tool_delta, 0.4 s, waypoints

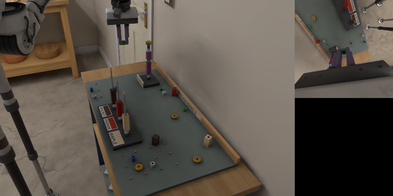R -92 387 915, 0 100 0, -99 0 -17, 14. Base. Camera 685, 0 58 81, 100 0 0

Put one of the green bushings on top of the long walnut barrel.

R569558547500501477486
